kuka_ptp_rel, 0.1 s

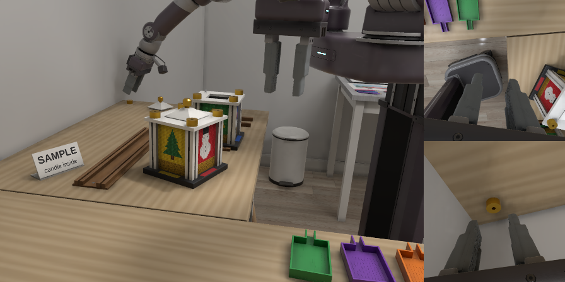R joints 26 76 11 42 5 25 -8, 645 -461 54, 41 -16 -90, 36 93 0, 38. L joints 33 10 18 125 0 27 -154, 303 345 218, 0 0 -100, 87 -50 0, 32. Torso joints 764. Base. Camera 452 899 314, -7 -95 -32, -100 7 3

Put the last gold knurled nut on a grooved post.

R: PTP_REL {A1 0.03, A2 0.14, A3 -0.02, A4 -0.08, A5 0.04, A6 -0.05, A7 -0.07}
